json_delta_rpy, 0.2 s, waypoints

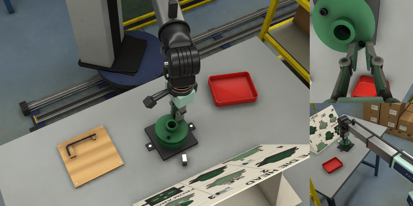R 396 -771 76, 0 0 -100, -70 71 0, 14. Base. Camera 461 -1328 944, -13 55 -83, 97 24 1

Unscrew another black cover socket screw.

{"arm": {"position": {"x": 2.0, "y": -4.3, "z": 0.0}, "rotation": {"roll": 0.0, "pitch": 0.0, "yaw": -33.5}}, "base": {"forward": 0.1, "left": 0.1, "turn_left": 0.0}}
